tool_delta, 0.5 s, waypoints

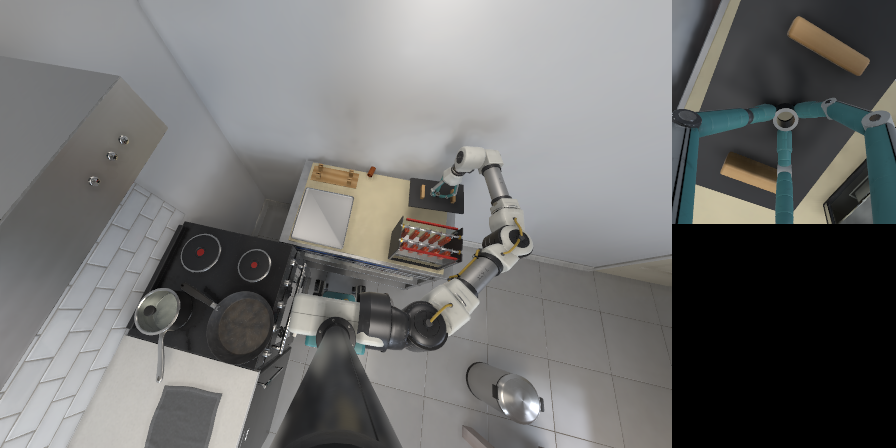R 501 995 545, 0 100 2, -20 2 -98, 19, tips 0 -15 198, 15 9 199, -12 8 199. Camera 1132, -1 93 36, 100 1 0

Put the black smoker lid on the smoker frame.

R475633341504500501486t500516494i476486490m523488490
